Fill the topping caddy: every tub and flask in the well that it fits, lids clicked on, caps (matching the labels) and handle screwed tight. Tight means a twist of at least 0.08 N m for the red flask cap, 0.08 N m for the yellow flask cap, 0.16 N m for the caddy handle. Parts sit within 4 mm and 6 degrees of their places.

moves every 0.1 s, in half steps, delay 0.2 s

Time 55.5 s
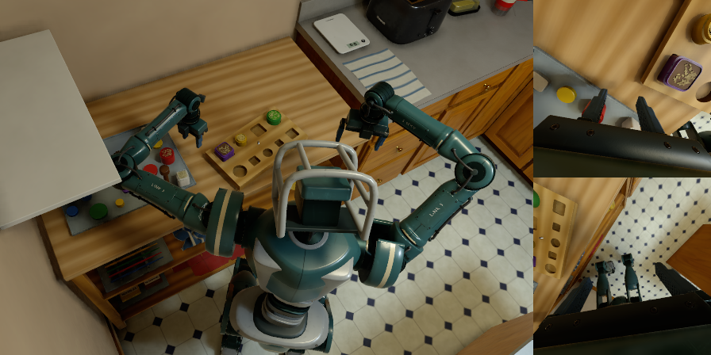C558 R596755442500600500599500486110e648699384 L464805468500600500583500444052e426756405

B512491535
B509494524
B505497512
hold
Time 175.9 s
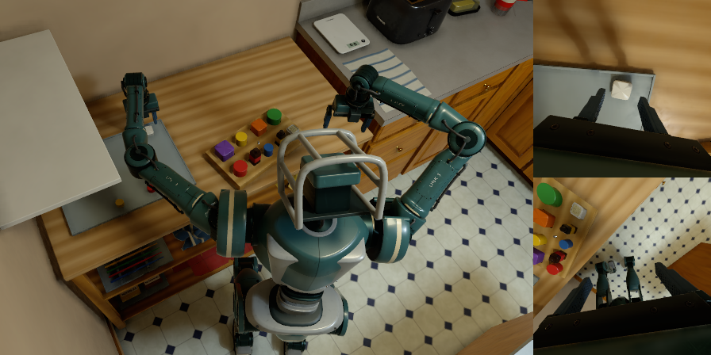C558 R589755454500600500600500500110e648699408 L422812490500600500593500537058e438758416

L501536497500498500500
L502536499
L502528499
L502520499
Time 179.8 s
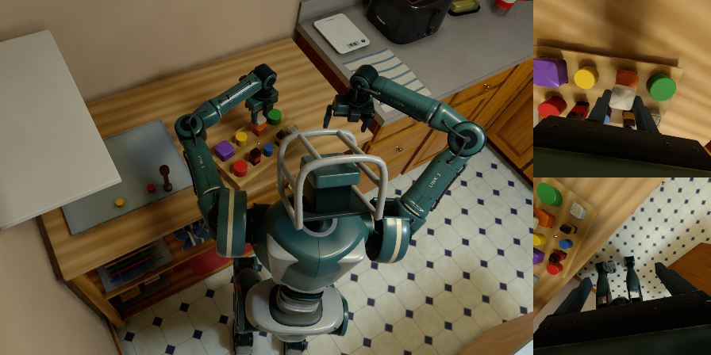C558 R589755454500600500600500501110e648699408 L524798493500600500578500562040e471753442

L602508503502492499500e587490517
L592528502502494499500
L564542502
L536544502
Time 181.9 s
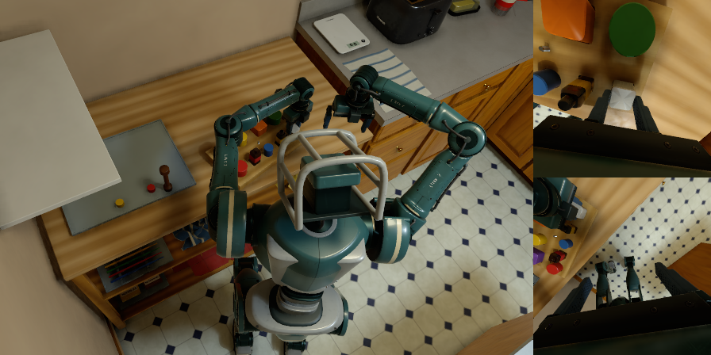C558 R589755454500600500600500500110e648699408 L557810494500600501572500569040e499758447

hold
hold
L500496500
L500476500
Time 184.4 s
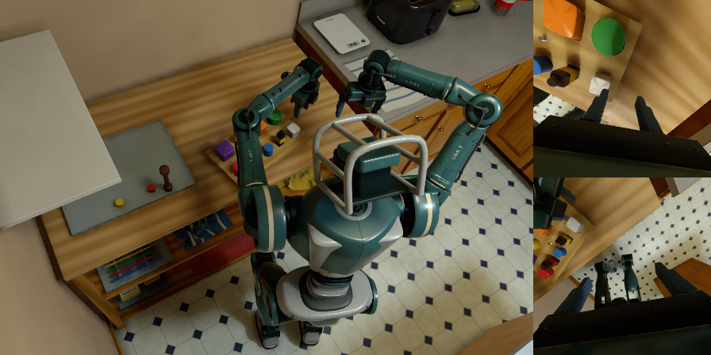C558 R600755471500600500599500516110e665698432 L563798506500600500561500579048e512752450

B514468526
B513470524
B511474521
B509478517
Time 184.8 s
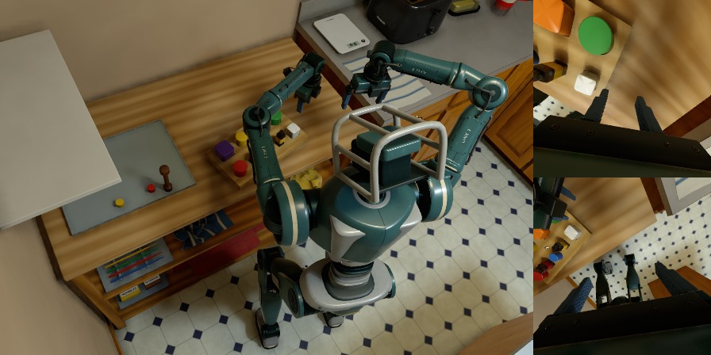C558 R606755481500600500597500524110e673698448 L566798513500600500554500584048e520752453

B508482514
B506486511
B503491507
hold
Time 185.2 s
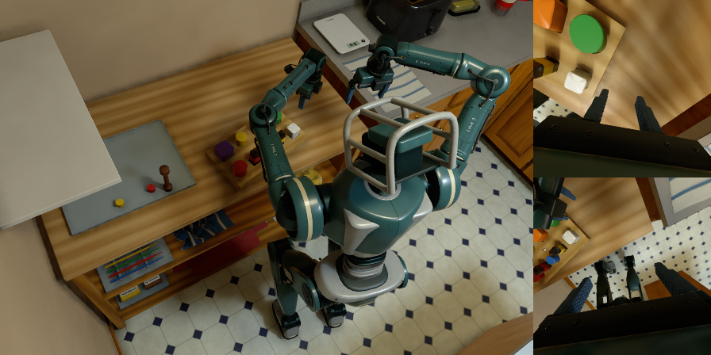C558 R608755488500600500596500529110e678698459 L567798517500600500550500587048e525752455

L499498498
hold
hold
hold
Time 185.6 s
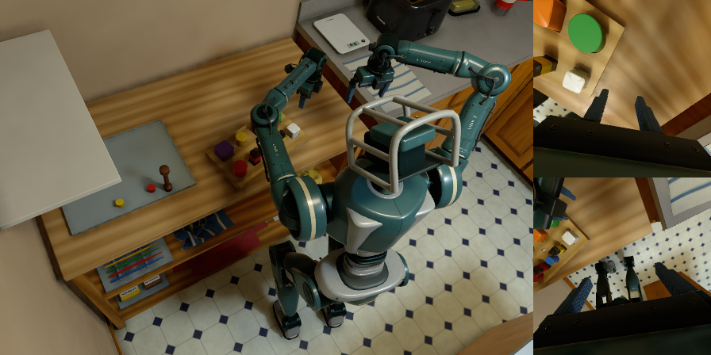C558 R609755488500600500596500529110e679698461 L567798517500600500549500587048e526752456

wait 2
L476498483
L449494462
L427492448
L417490441
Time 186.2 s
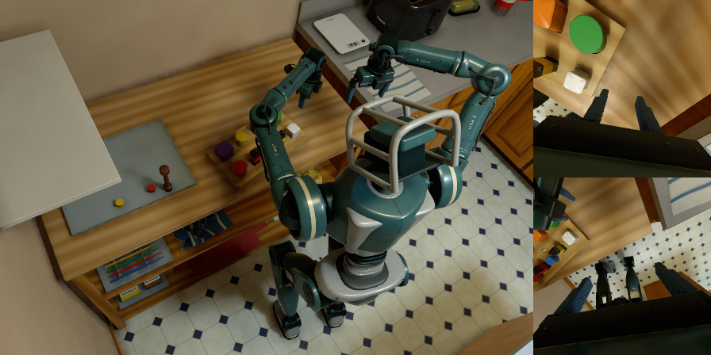C558 R609755488500600500596500529110e679698461 L565798516500600500549501587048e523752455

L412490437e410498443
L411492435e415494437
L408490435
L408490435
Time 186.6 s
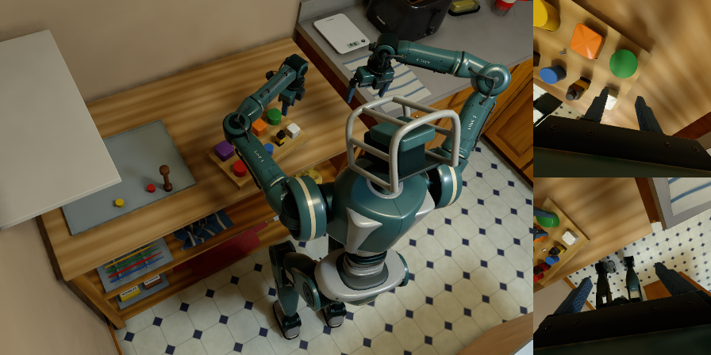C558 R609755488500600500596500529110e679699461 L551796505500600500549500587048e503752444

L411492435
L412490437
L412490437
L409490436
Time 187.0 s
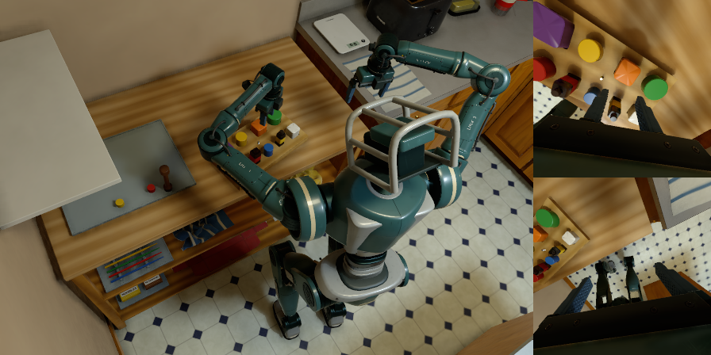C558 R609755488500600500596500529110e679699461 L528794489500600500549500587048e486753428

L409490436e461498415
L412490437e468498415
L412492437e474498413
L412492437
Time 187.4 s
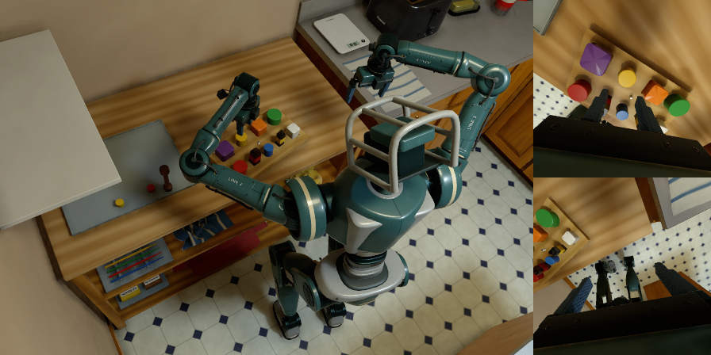C558 R609755488500600500596500529110e679698461 L509791475501600500549500587048e476754409

L411488438
L411490438
L411492438
L411490435
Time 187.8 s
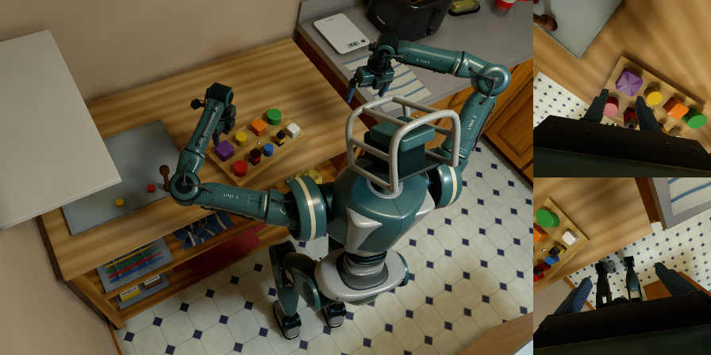C558 R609755488500600500596500529110e679698461 L492790462501600500549500587048e471754390

L412490437
L411490438499500503500
L412492440
L417494441
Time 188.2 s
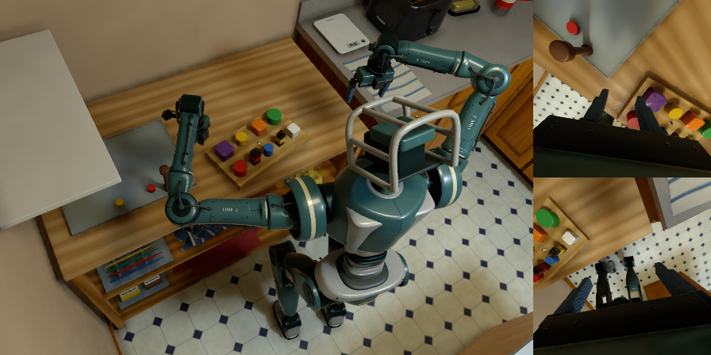C558 R609755488500600500596500529110e679698461 L470787446501600499549500587048e471755375

L431498450
L451502464
L473502482
hold
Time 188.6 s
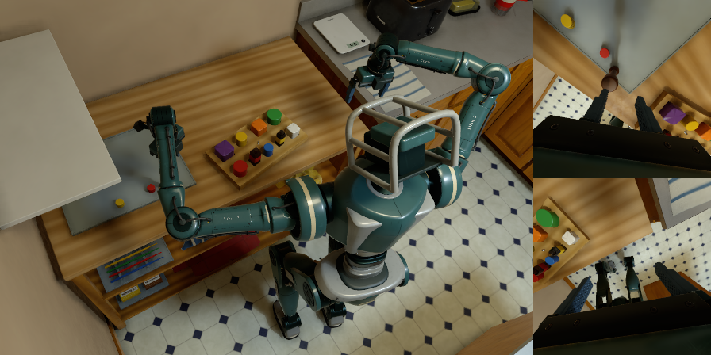C558 R609755488500600500596500529110e679698461 L452786434501600499549500587048e473755366

L500500500
hold
L500504500500498500496
L499520496
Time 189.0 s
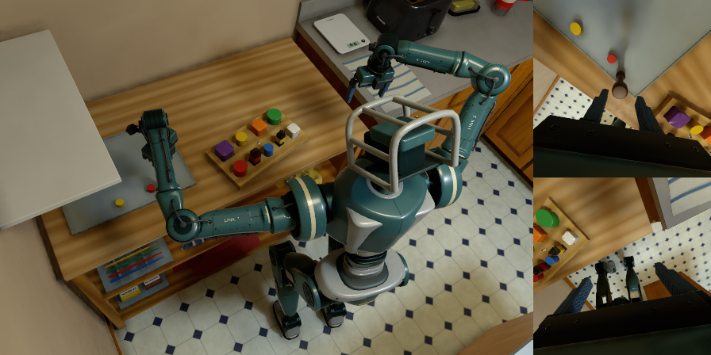C558 R609755488500600500596500529110e679698461 L449786431500600499549501587048e473755365

L500538493
L499552496
L499560498
L499556498503500501500
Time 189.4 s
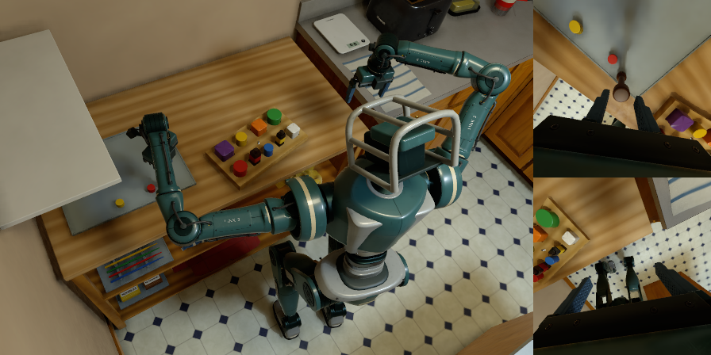C558 R609755488500600500596500529110e679698461 L448790430500600499549501587044e473755363

L500550500
L500538500
L500526500
L500514500
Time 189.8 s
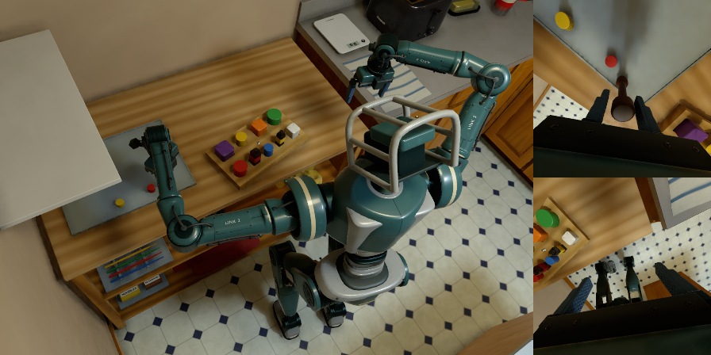C558 R609755488500600500596500529110e679698461 L448803430500600500549500587044e474756360

hold
hold
L500498500500500500460
L500498500500500500460
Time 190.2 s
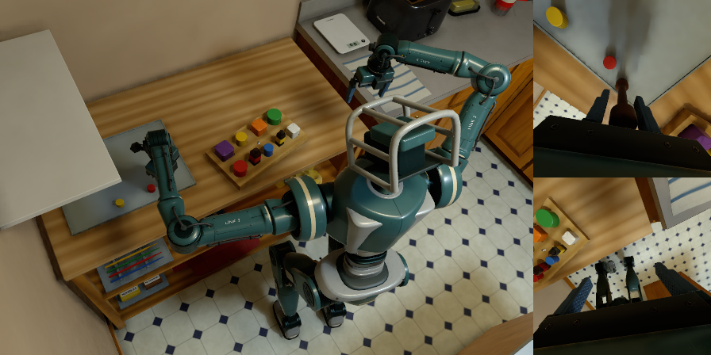C558 R609755488500600500596500529110e679698461 L448807430500600500549500587044e474756359

L500500500500500500460
hold
hold
hold
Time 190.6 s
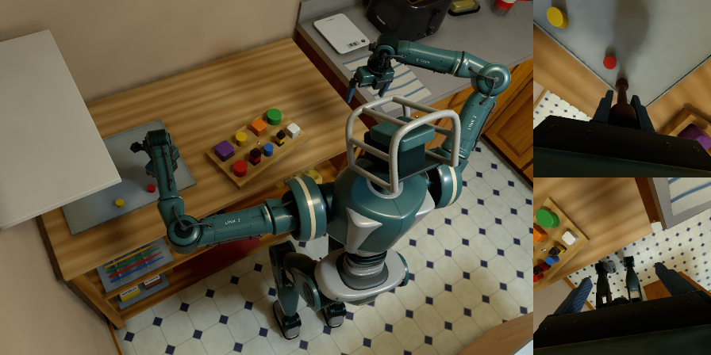C558 R609755488500600500596500529110e679698461 L448806430500600500549500587031e474756359

L513476508500498500500
L531452520500494500500
L556446534500484500500
L576454547499474498500
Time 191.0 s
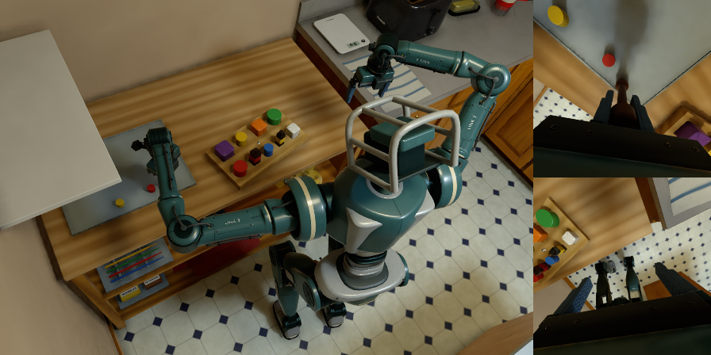C558 R609755488500600500596500529110e679698461 L449805430500600500548500588031e474756360

L586464554499468498500
L590470557499466498500
Re498500501 L592474558499466498500e492490559
L592476558502466499500
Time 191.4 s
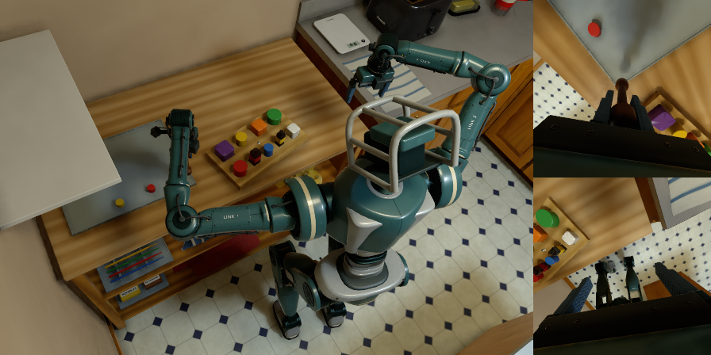C558 R609755488500600500596500529110e679698461 L467793442500600500529500596031e472756367

L592480558502466499500
L593488557499466498500
L593492557499466498500
L592494558502464499500
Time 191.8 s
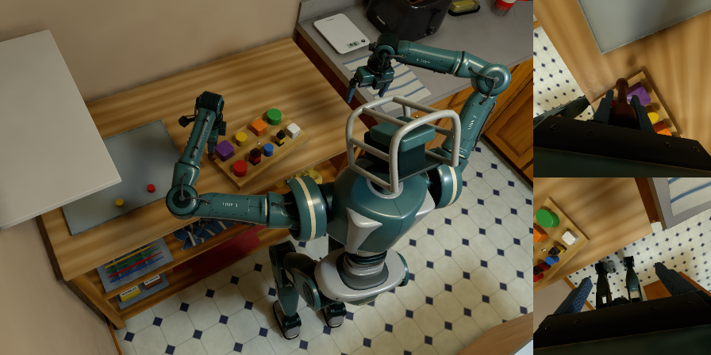C558 R609755488500600500596500529110e679698461 L487789455500600500503500600031e471754382

L594496559502464499500e519488587
L594496559499466498500e526484589
L592500558499466498500
L586508554502468499500
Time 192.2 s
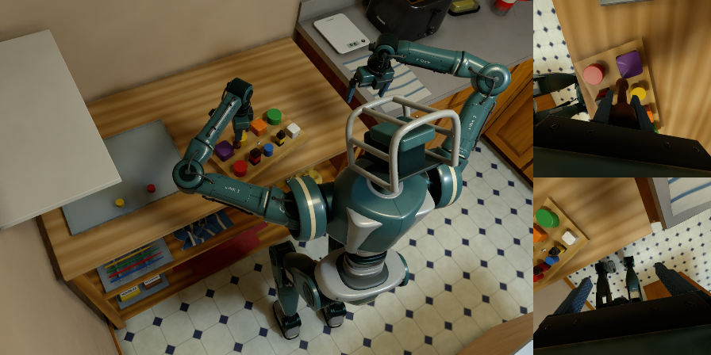C558 R609755488500600500596500529110e679698461 L508787468500600499477500597031e474752401

L565520540502478499500
L542528525502490499500
L519520514502496499500
hold
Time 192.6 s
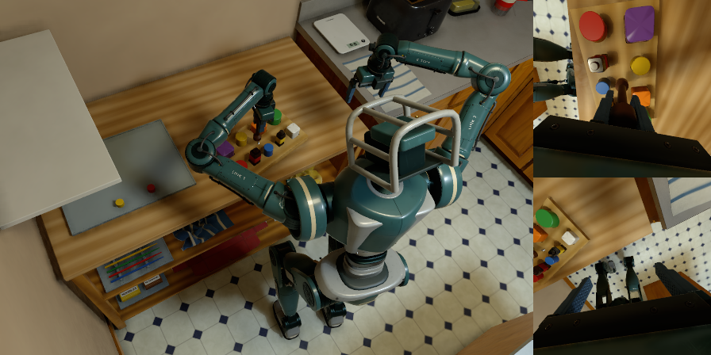C558 R609755488500600500596500529110e679698461 L524790478500600499458501591031e480751418

hold
hold
L500504500
L499508498
L497510499
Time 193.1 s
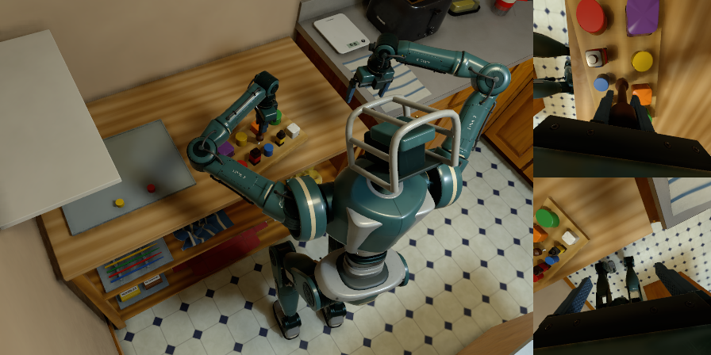C558 R609755488500600500596500529110e679698461 L526792479500600500457500590031e481752420

L497510499
L497510499
L499512498
L499512498
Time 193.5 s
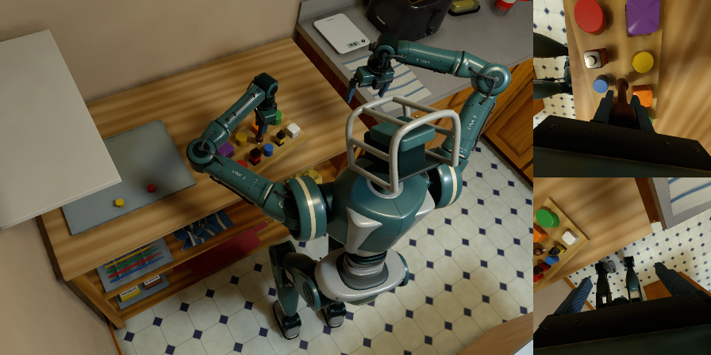C558 R609755488500600500596500529110e679698461 L525794479500600500457500590031e481753420

L498510501
L498510501
L500512500
L500512500
